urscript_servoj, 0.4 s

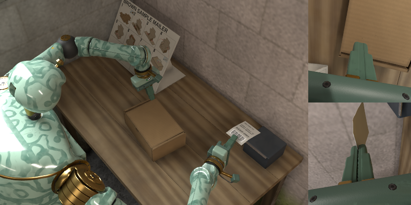R joints 46 56 -55 97 119 26 20, 661 -300 156, 97 24 1, 1 0 -100, 0. L joints 97 25 -88 83 118 -93 -13, 574 75 144, 7 -21 -98, -99 14 -10, 0. Torso joints 267. Base. Camera -53 -780 1283, 40 54 -74, 77 -63 -4
servoj([0.7996, 0.9769, -0.9578, 1.6918, 2.0759, 0.4580, 0.3495]) # right
rq_move(255) # right
servoj([1.6919, 0.4326, -1.5325, 1.4403, 2.0532, -1.6267, -0.2299]) # left
rq_move(255) # left
set_torso([0.267])
set_base([0.000, 0.000, 0.0000])

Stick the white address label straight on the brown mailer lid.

servoj([0.8400, 0.9711, -1.0975, 1.9921, 2.2664, 0.8321, -0.0826]) # right
